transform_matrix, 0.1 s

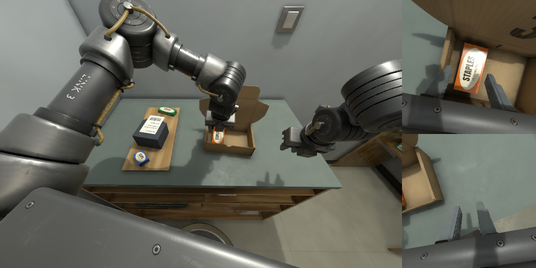R 460 -213 146, 37 0 -93, 0 -100 0, 27. L 544 45 91, 36 4 -93, 13 -99 0, 59. Base. Head 14 49. Camera 125 18 532, 63 16 -76, 25 -97 0
right matrix: 0.928 -0.005 0.374 0.460 -0.004 -1.000 -0.002 -0.213 0.374 0.000 -0.928 0.146; gripper: 0.027
left matrix: 0.925 0.129 0.358 0.544 0.121 -0.992 0.044 0.045 0.361 0.003 -0.933 0.091; gripper: 0.059
base: 0.000 0.000 0.000
head: 0.248 0.859

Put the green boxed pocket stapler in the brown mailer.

right matrix: 0.928 -0.005 0.373 0.460 -0.004 -1.000 -0.003 -0.212 0.373 0.001 -0.928 0.146
left matrix: 0.884 0.328 0.333 0.539 0.307 -0.945 0.114 0.105 0.352 0.002 -0.936 0.094; gripper: 0.058
head: 0.246 0.859
